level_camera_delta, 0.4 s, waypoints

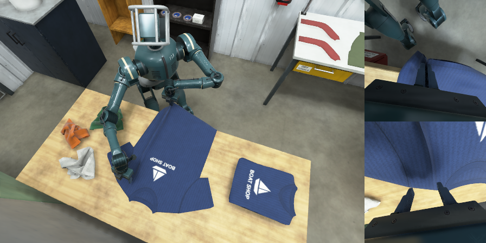R -361 1073 195, -12 96 -25, 91 0 -41, 59. L -107 1082 718, -1 100 0, 93 1 -36, 4. Base. Camera 1936, -2 88 47, 100 3 0

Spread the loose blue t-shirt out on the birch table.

R495531486500500500500 L500500500500500500496 B500500500
